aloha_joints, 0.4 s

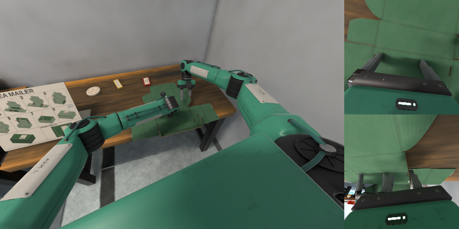R joints 69 36 -79 48 96 -102 18, 649 -368 837, -46 22 -86, -15 -98 -17, 44. L joints 66 -10 -96 67 43 -73 78, 599 -208 798, 43 -6 -90, -14 -99 0, 110. Torso joints 661. Base. Head -24 52. Camera 122 -32 1445, 56 -25 -79, -40 -91 0
[1.157, -0.177, -1.680, 1.165, 0.758, -1.267, 1.364, 1.00, 1.201, 0.625, -1.375, 0.844, 1.679, -1.776, 0.317, 0.40, 0.661, 0.000, 0.000, 0.000, -0.417, 0.907]

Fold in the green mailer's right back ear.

[1.145, -0.180, -1.685, 1.146, 0.762, -1.251, 1.355, 1.00, 1.219, 0.508, -1.461, 0.799, 1.630, -1.809, 0.433, 0.40, 0.660, 0.000, 0.000, 0.000, -0.415, 0.906]
